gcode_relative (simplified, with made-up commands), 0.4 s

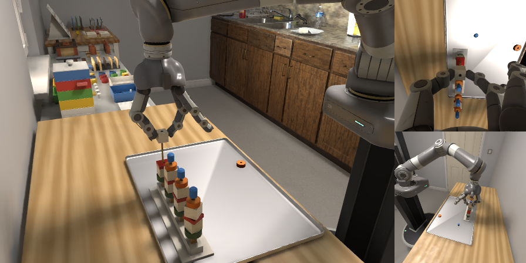R 670 26 193, 0 0 -100, -99 -14 0, 22, tips 0 -24 176, 30 110 169, 0 21 178, -30 109 169. Base. Camera 754 709 519, -22 -87 -44, -97 24 1

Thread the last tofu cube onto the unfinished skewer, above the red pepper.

G91 G1 X0.9 Y-0.6 Z-34.0 A0.0 B0.0 C0.0 S6.7
